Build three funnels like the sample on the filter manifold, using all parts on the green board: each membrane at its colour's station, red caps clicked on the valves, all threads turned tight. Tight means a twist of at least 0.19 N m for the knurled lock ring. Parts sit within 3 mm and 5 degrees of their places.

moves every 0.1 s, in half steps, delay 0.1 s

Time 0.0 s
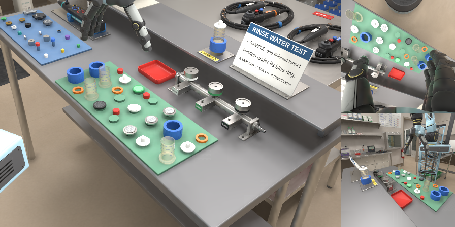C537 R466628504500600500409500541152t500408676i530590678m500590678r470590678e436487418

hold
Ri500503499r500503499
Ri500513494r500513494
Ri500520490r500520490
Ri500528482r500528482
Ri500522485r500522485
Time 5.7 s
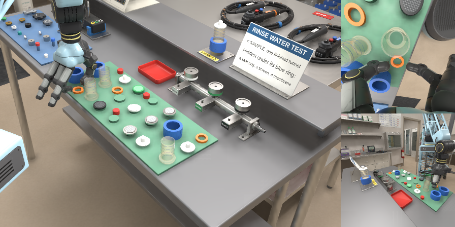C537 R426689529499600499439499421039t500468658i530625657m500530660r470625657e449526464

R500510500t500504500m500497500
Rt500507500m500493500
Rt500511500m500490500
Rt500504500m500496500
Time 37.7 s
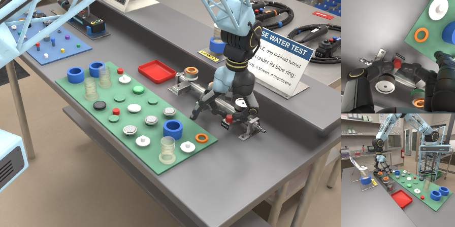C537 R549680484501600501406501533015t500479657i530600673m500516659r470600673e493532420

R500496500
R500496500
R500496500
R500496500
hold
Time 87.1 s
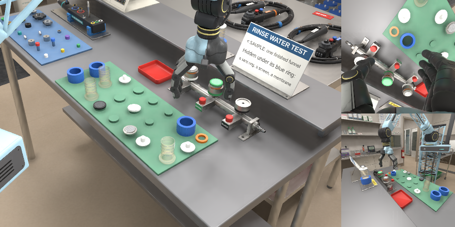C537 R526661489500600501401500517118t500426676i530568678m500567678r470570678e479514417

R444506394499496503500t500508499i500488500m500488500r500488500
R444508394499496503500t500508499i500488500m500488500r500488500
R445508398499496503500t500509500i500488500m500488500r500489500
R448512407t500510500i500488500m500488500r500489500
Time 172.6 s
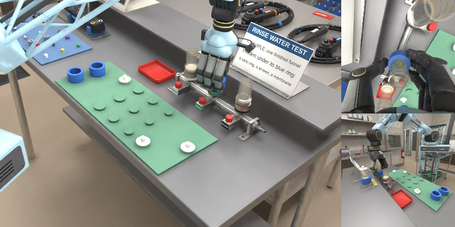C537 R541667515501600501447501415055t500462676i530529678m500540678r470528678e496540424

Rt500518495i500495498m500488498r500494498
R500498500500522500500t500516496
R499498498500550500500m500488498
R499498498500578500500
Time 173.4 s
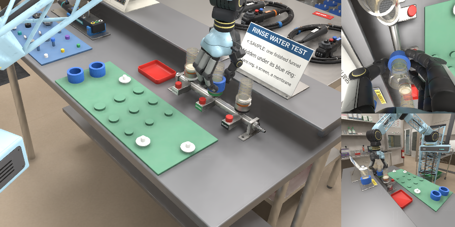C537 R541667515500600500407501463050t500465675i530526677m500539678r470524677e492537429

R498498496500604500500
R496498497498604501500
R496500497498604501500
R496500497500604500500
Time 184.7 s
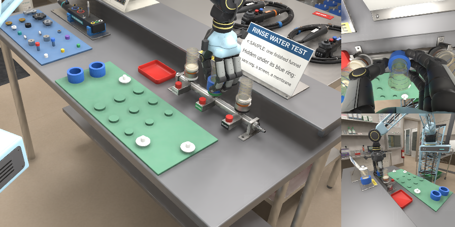C537 R540668515500600500545500411050t500465676i530526676m500539679r470525676e454537469

R502502499500598500500e470524532
R502502499500598500500
R502502499500598500500
R501502497500598500500
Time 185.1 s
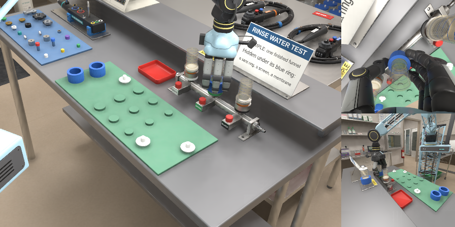C537 R540668515500600500478500403050t500465676i530526676m500539679r470525676e449541475

R501502497500590500500
R501502497500570500500
R499502498500544500500i500500501
R499500498500522500500
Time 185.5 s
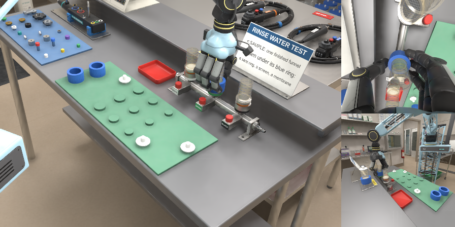C537 R541668515500600500430500429051t500465676i530525676m500539679r470525676e445545479

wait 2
Rt500511497m500486497
Rt500505499m500494499
R500500496t500499500m500501500
Ri500501500r500501500
Ri500502500m500501500r500502500
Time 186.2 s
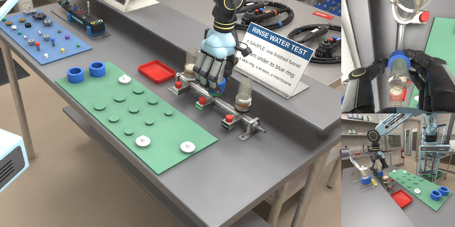C537 R541668515500600500426500432053t500464676i530525677m500540679r470525676e444546480

Rt500500499m500501500
Rt500499500i500503500m500503500r500503500
R500498500t500495500i500508500m500505500r500508501
R500492500t500491500i500514500m500507499r500514501
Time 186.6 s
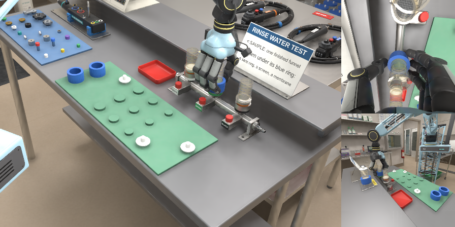C537 R541668515500600500426500433057t500461676i530528677m500542679r470527676e444546480

R500482500t500491500i500513501m500504500
R498464501t500496500r500509501
R500444500m500499500r500505501
R500428500t500501500m500497500
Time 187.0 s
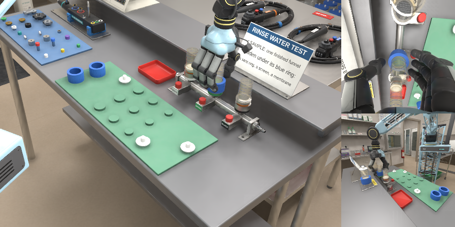C537 R541663515500600500426500433069t500454676i530541678m500547679r470540678e444544479

R500422500i500501500
R500426500500498500500m500497500
R498436496500496500500
R495454487500488500500
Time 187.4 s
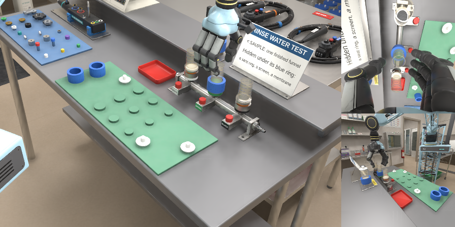C537 R541648515500600501427501432066t500455676i530542678m500544679r470542678e441537476

R491472475500478500500t500501500i500499500m500499499r500499500
R485492458500462500500t500504500i500495500m500495499r500495500
R480506445500448500500t500508500i500492500m500492500r500492500
R471518429498438501500t500511500i500489500m500490500r500489500e492454468
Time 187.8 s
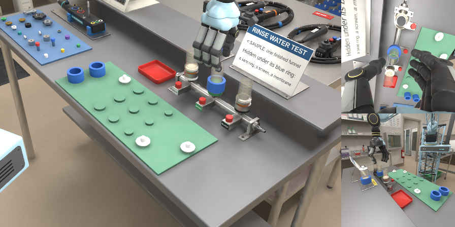C537 R538644509500600501441501419062t500456676i530540678m500541678r470540678e439529472

R466524416498432501500t500512500i500488500m500489500r500488500e494450463
R458532404498430501500t500512500i500488500m500488500r500488500
R457534394500428500500t500512500i500490500m500488500r500490500
R456540392500428500500t500505500i500495500m500495500r500495500
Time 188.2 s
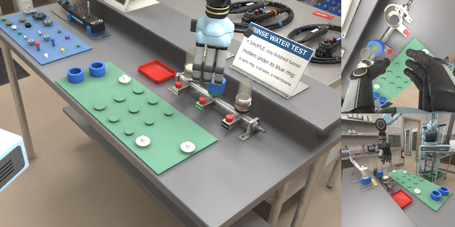C537 R531649492500600501484501401036t500469676i530527678m500528678r470527678e438519464

R457544394500428500500t500505500i500496500m500495500r500496500
R460554404498430501500t500503499m500499499
R464562415498432501500t500501500i500499500m500499500r500499500
R471568429498438501500t500501500i500499500r500499500
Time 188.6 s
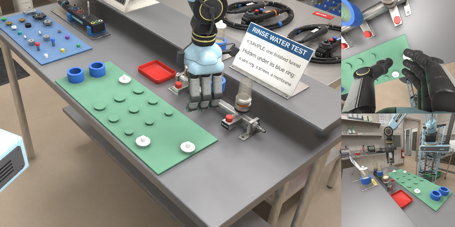C537 R522659472500600501533501406025t500475676i530522678m500523678r470522678e442509452

R477570444500446500500t500506499i500497499m500497500r500497499
R484566461500462500500t500502500i500500499m500499500r500500499
R490560476500476500500i500501500r500501500
R495546487500488500500r500501500
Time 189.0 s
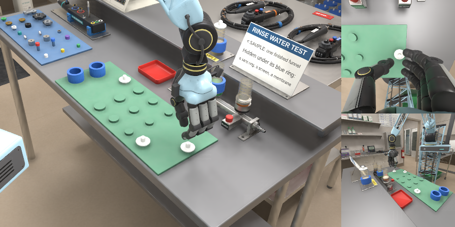C537 R518673462500600500563500422020t500477675i530520677m500521678r470520677e451510447

R498530496i500501501
R500514500
hold
hold
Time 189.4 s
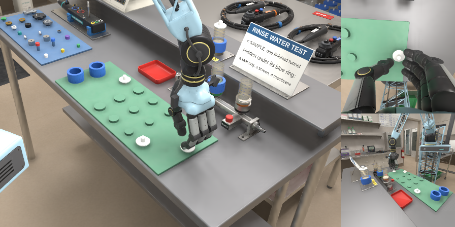C537 R517678461500600501565501424021t500477675i530522678m500522678r470521678e455513447

hold
R502508499
R500520500
R501526502
R501524502499500498500
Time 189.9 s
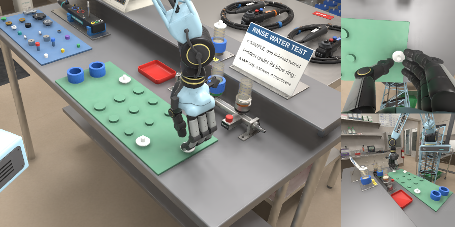C537 R518680461500600501565501424021t500477675i530522678m500522678r470521678e456514447

R502518499
R500512500t500501500i500497499m500499500r500499500
R500506500t500504500i500494499m500496500r500496500
hold
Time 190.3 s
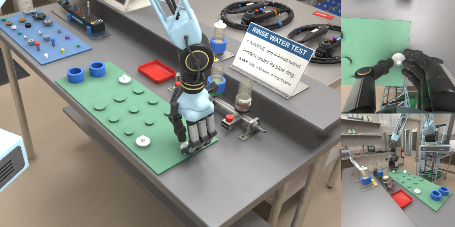C537 R518684461500600500565500424021t500477675i530522678m500522678r470521678e458517449

R500502500t500504500i500496500m500496500r500496500
Rt500504500i500496500m500496500r500496500
Rt500504500i500496500m500496500r500496500
Rt500504500i500496500m500496500r500496500
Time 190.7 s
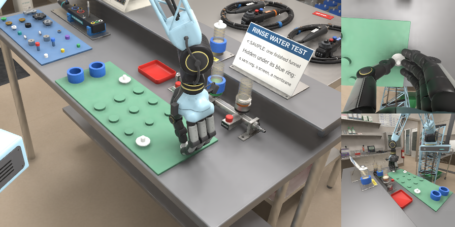C537 R518685461501600500565500424013t500481675i530516678m500517678r470517678e458517449

Rt500499500i500496500m500501500r500496500
Ri500496500r500496500
Ri500496500r500496500
Ri500496500r500496500
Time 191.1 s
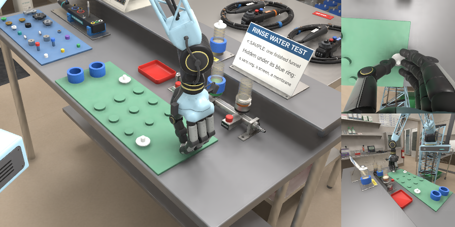C537 R518685461501600500565500424012t500481676i530511678m500517678r470512678e458517449

Rr500496500
R498496501t500503499i500501500r500501500
R499486503t500505498i500500499m500498499r500500499
R502466508500494500500t500506498r500500499
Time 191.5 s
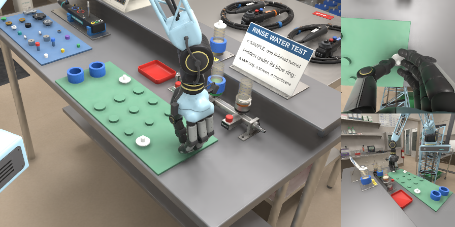C537 R518684461501600500565500424013t500481676i530508678m500518678r470508678e458517449

R508444516500484500500t500504499
R513426529500474500500
R517414545500464500500m500496499
R523410560498452501500
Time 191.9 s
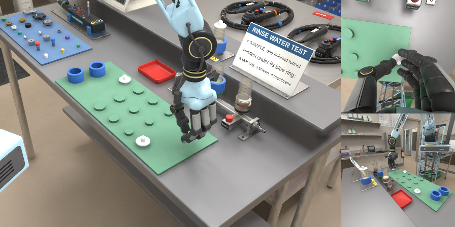C537 R519675464501600500572500431011t500484675i530508677m500518678r470509677e453512447

R530412573498440501500
R535420583500434500500
R537428591501430502500
R537434596500428500500
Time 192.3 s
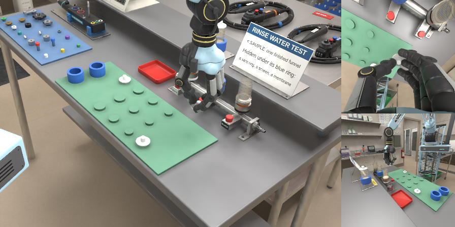C537 R525657478501600500593499463011t500484675i530508677m500518678r470509677e449507444

R539438599500428500500
R537442596500430500500
R536448589500432500500
R532462578500436500500
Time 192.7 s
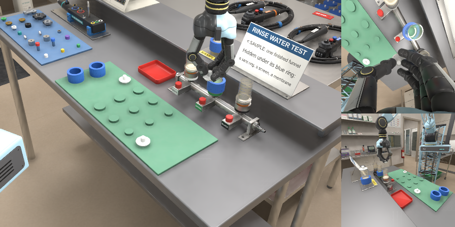C537 R533644497500600500599500512011t500484675i530508677m500518678r470509677e453510445

R527480567500444500500
R521496552502456499500
R516508539503468501500
R510514524503480501500
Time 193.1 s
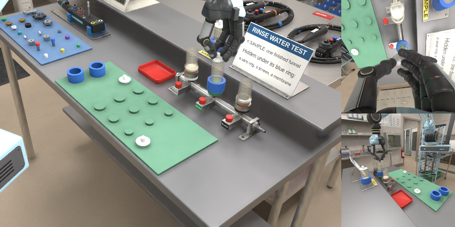C537 R539639511500600499587500550011t500484675i530508677m500518678r470509677e459516447

R505520513500490500500
R501520506502496499500
R498516501
R501508497
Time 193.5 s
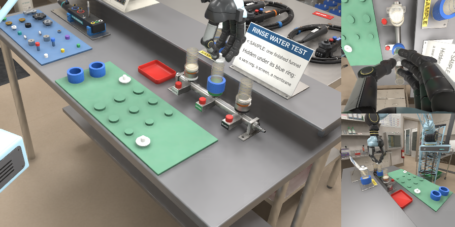C537 R540642514500600500581500558011t500484675i530508677m500518678r470509677e462519449

hold
R500500500
hold
hold
R500508500
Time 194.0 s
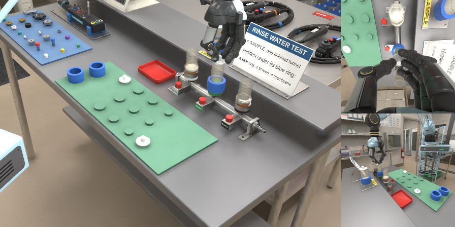C537 R540644514500600501581499558011t500484675i530508677m500518678r470509677e462520449

R498514501
R498518501
R500512500
R500508500
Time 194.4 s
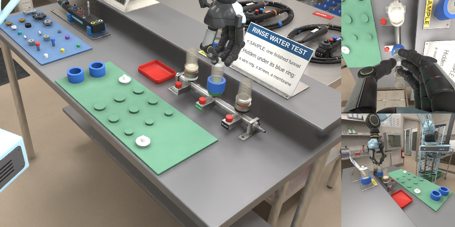C537 R540646514500600501581499558011t500484675i530508677m500518678r470509677e462520449

R500504500
R500502500
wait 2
Rt500501500m500498500
R500500500t500501500m500499500
Rt500499500i500501500m500501500r500501500
Rt500499500
Rt500498500i500502500m500502500r500502500
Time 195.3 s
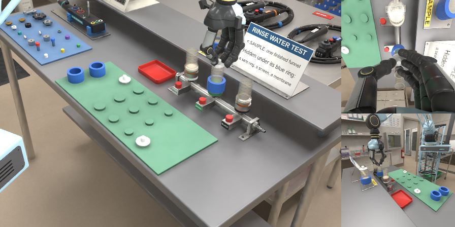C537 R540647514500600501581499558013t500483675i530509677m500519678r470509677e463521450

R500500500498500501500t500498500i500502500m500502500r500502500
Rt500495500i500506500m500506500r500506500
Rt500495500i500510501m500508500r500510501
Ri500510501m500506500r500510501
Rt500499500i500506501m500502500r500505501
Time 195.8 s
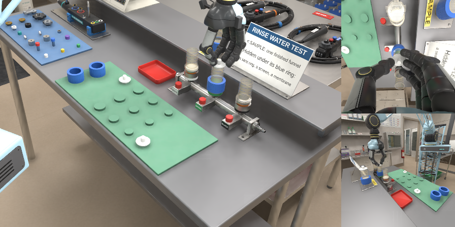C537 R540647514500600500581500558023t500478675i530516677m500524678r470516677e463521450

R498494501t500497500i500506500m500502500r500505500
R495486503500498500500t500494500i500507500m500505500r500507500
R481474508501494497500t500490500i500510500m500508500r500510500
R465466514501490497500t500488500i500512500m500511500r500512500
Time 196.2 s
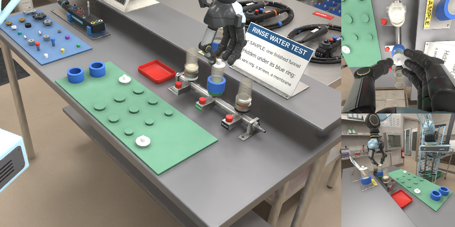C537 R540645515500600500581500559030t500475676i530524678m500528678r470524678e462521450

R441472525502482499500t500487500i500512500m500511500r500512500
R419488532500474500500t500487500i500512500m500512500r500512500
R404506537500466500500t500487500i500512500m500512500r500512500
R394518543500462500500m500508500
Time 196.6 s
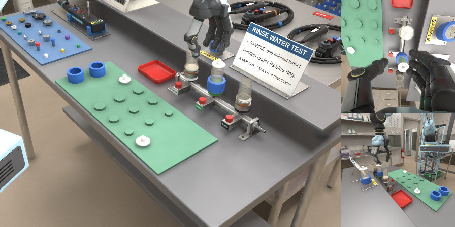C537 R527641520501600501572499569057t500461676i530537678m500541678r470538678e456515449

R388524546500456500500m500504500
R388528546500450500500m500499500
R388528546500448500500
R388526544500448500500m500498500
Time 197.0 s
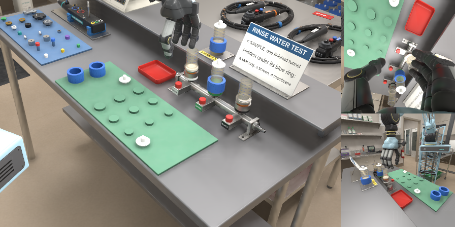C537 R505646529501600501546498589069t500454676i530544678m500546678r470544678e448512451

R389526543500450500500
R390526545501450502500
R390528545501448502500
R390528545501448502500
